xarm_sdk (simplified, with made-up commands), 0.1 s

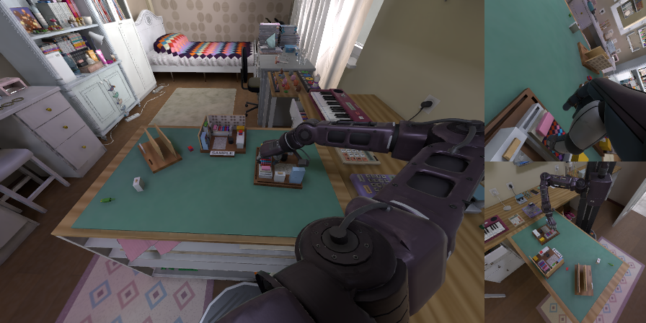R 386 -386 91, 21 -18 -96, 68 73 1, 27, tips 13 12 104, 12 67 105, 5 36 62, -8 34 55, -18 33 50. Base. Head -38 46. Camera 112 -55 532, 55 -43 -72, -62 -79 0
arm.set_servo_cartesian([385.8, -385.8, 90.8, 179.3, 16.1, 136.8])
arm.set_gripper_position(286)
arm.move_thumb(12.8, 11.8, 104.0)
arm.move_index(12.5, 66.7, 105.3)
arm.move_middle(5.0, 36.4, 62.1)
arm.move_ring(-8.3, 34.2, 55.0)
arm.move_little(-18.2, 32.6, 49.8)
base.move(0.0, 0.0, 0.0)
head.move(-38.1, 46.0)

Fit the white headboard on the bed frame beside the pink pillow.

arm.set_servo_cartesian([385.2, -385.6, 100.0, 179.3, 16.1, 136.8])
arm.set_gripper_position(284)
arm.move_thumb(12.8, 11.1, 104.0)
arm.move_index(12.8, 66.9, 105.3)
arm.move_middle(5.5, 36.2, 62.0)
arm.move_ring(-8.4, 34.3, 54.8)
arm.move_little(-18.0, 32.7, 49.8)
